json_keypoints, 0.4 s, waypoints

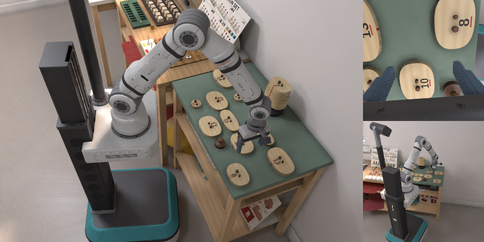R 531 -142 105, 1 0 -100, -96 -28 -1, 87. Base. Camera 183 -897 1156, 6 65 -76, 100 -8 1
{"arm": {"points": [530.5, -142.1, 225.1, 582.6, -127.1, 105.5, 479.7, -156.8, 104.8]}, "base": [0.0, 0.0, 0.000]}

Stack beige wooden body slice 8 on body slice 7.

{"arm": {"points": [483.1, -212.8, 173.9, 534.9, -198.3, 54.0, 432.0, -227.9, 53.8]}}
